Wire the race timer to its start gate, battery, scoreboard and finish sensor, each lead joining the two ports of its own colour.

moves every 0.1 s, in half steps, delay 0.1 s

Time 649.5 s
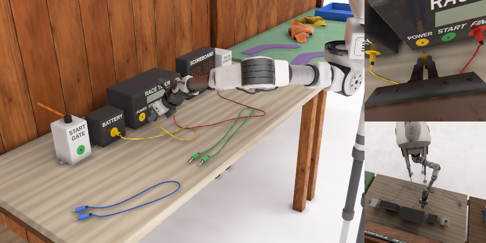C526 R464683627446573542561500579012e550606540

hold
hold
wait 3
R491502506500502498500
R479504514
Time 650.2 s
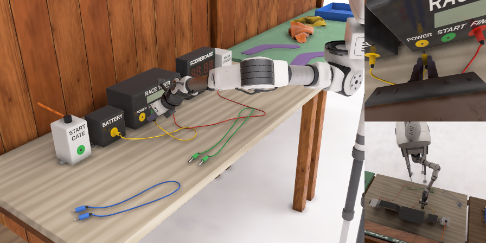C526 R463683627446573542561500579012e550606540

R476504517
R478502516
R481500514
R483500511
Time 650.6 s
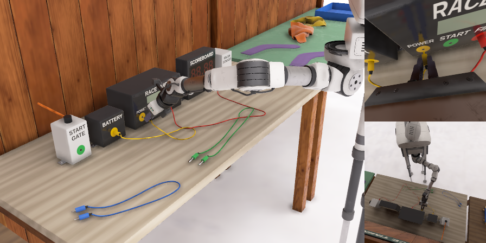C526 R459684630447573542562500578012e547609544

R490500508
hold
hold
R488500510
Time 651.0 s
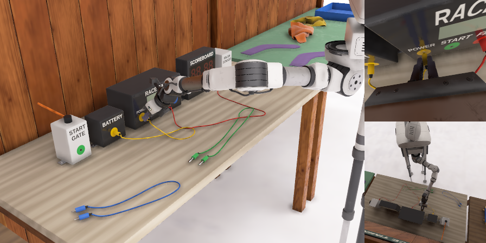C526 R458684631447574542562500578012e547609545

R483498515
R478498518
R478498518
R478498516
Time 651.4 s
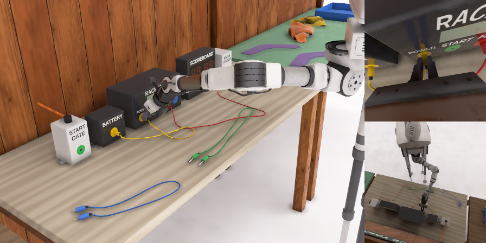C526 R457684632448575541562500578012e546610546

hold
hold
R485500511e499496506
R493500507
R497500504
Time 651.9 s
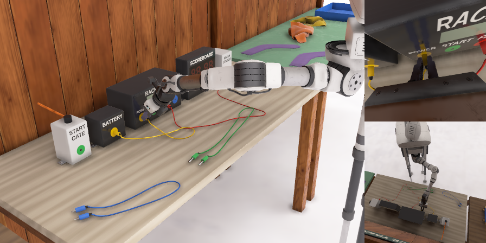C526 R457684632448575541562499579012e546609547

R500498502
R500498502
R500498502
R500498502502502502500
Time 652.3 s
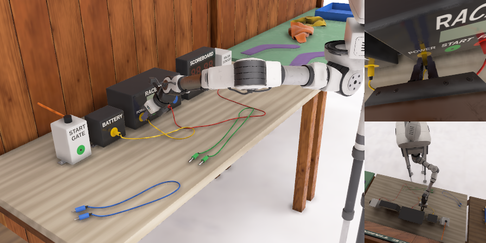C526 R457684632447574542562500579012e546609546

hold
hold
R500500502502500502518
R499500504
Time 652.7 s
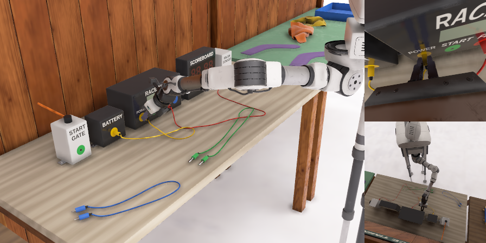C526 R457684632447573542562500578012e547609546

hold
R498502500
hold
hold
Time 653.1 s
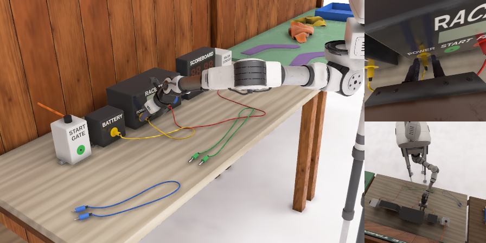C526 R456684632446573543562500578030e546609546

hold
hold
R510488492500494498500
R524476483500484498500
R545464462500468500500e525464466
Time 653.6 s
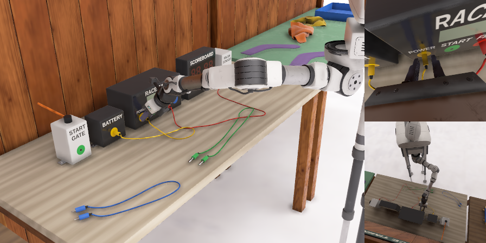C526 R458682630445573540558499581030e548606545

R560462445498452500500e532472454
R574474430500436500500e534474454
R582488421500426500500
R587502416500420500500e517506469
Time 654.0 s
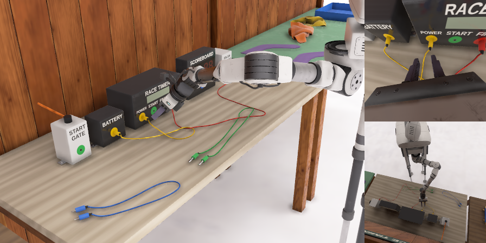C526 R473676617433573515521500598030e554600536

R588504412500418498500e507522477
R590508412500418498500
R591508415500418498500
R591510415498418500500
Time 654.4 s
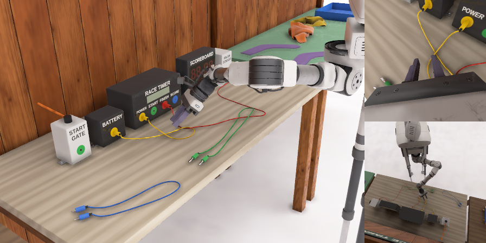C526 R491677600436573477466499594030e555603533

R591510415498420498500
R583508423498428498500e499496504
R571506435498438498500e501488504
R552506454498454498500e502490500
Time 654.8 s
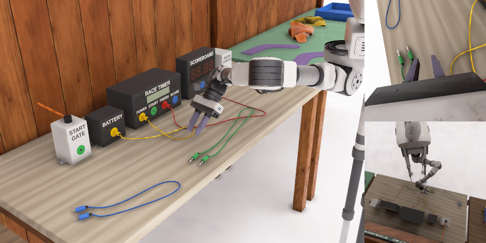C526 R507678584454573449425499566030e556602533

R535506468498468498500
R520504484
R507500495500494498500
hold
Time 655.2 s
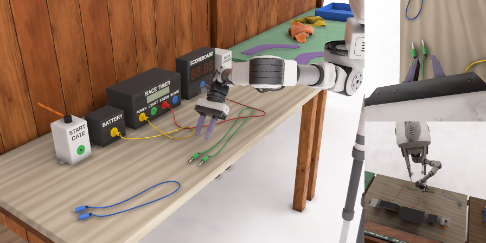C526 R512679580462573443416500555030e556602533

hold
hold
R492514488
R485528474
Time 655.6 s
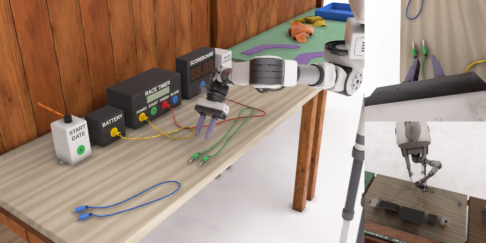C526 R511679579463573443416500555030e556603532

R475542462
R474546460
R477544465
R483538474
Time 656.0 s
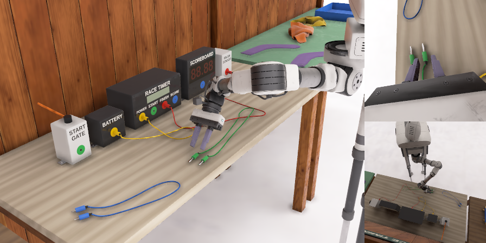C526 R506688572463573443416500554030e557607529

R491530486
R497522493
R500512498
hold
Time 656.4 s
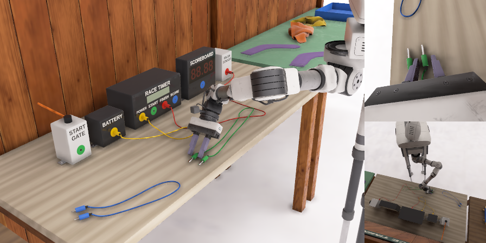C526 R505692570463573443416500555030e557609528

hold
R500504500500500500470
hold
hold
hold
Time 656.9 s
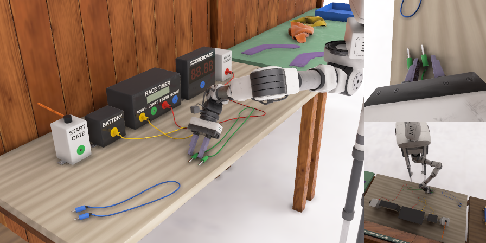C526 R505692570463573442416500555030e557609528

hold
R496502501
hold
hold
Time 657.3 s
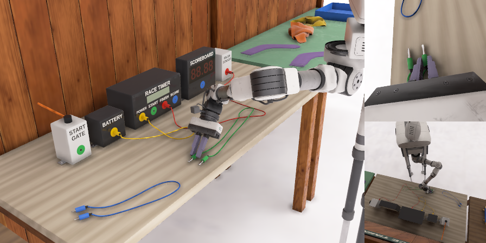C526 R505692570463573442416500554013e557609528

hold
R498484502502510500500
R496464507502520500500
R488446528500538500500
R478444557500554500500
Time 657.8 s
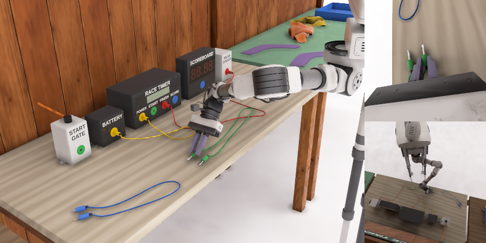C526 R504688571458573447422500562013e560604526

R464460593500570500500
R457480620500578500500
R452492635500584500500e485492523
R450494641500584500500e481500525
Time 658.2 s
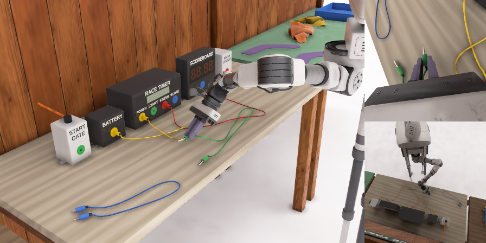C526 R497681590438573473460500592013e559600529

R450494641500584500500e481504525
R453496639502582500500e478508526
R453498629502578500500e480504527
R456500615502572500500e477506532
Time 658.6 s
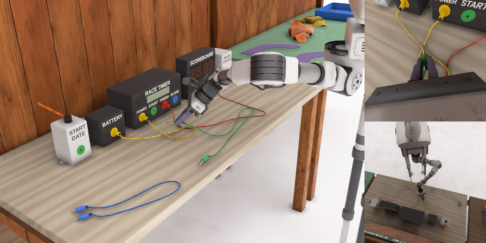C526 R487680619433574511517501599013e555600535

R459506591502560500500e479506532
R461512568502548500500e479506534
R466514546502536500500
R474514529500526500500
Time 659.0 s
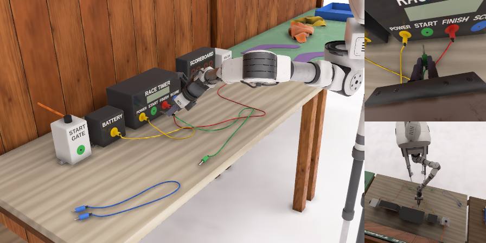C526 R479681636443573537554500584013e551601542

R485510515500514500500
R493504505
hold
hold
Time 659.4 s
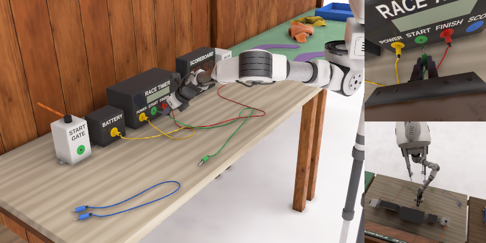C526 R477683639446573542562500579013e550602544

hold
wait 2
R491504506
R481506512500502500500
R478506516
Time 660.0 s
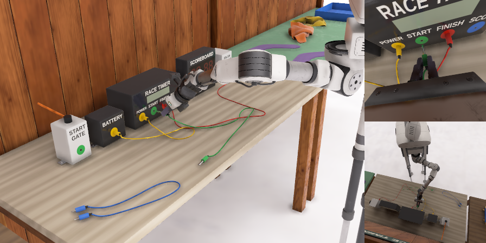C526 R475683640446573542562500579013e549602544

R479504514
R481502514
R483500513
R490500508
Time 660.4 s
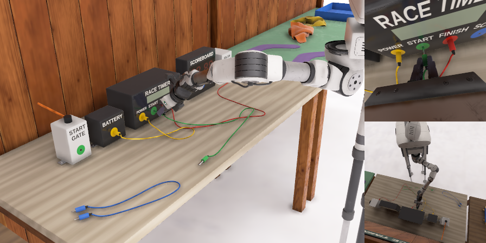C526 R471684643447573542562500578013e547604549

hold
hold
R490498508e496498511
R481498514e492502519
R476498519e491502523
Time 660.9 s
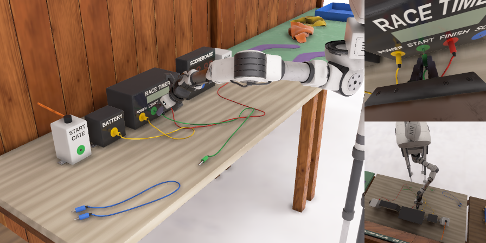C526 R471684643447574542562500578013e546604550

R475498521
R470500524
R471500523
R478500518
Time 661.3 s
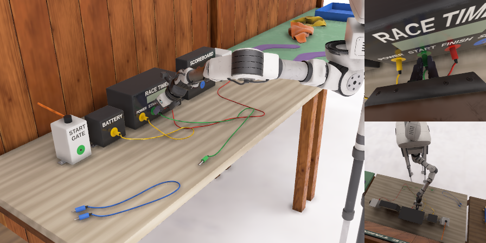C526 R467684646448575541562500579013e545604554

hold
hold
R485500511
R491500506
